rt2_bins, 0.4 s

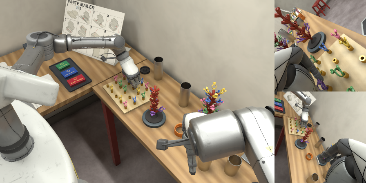R 388 -196 389, 0 0 -100, 71 70 0, 104, tips 9 -10 133, 25 112 135, 7 113 135, -11 113 131. L 643 371 48, 19 -1 -98, 11 99 2, 9, tips 16 -33 135, 16 -69 136, 7 -47 80, -11 -43 71. Base. Camera 69 -405 960, 43 56 -71, 77 -64 -3

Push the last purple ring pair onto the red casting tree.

0 128 128 128 128 128 128 0 128 128 128 128 128 128 128 128 128 128 128 128 128 128 137 128 128 128 255 128 124 126 129 131 127 128 128 125 128 128 126 128 128 128
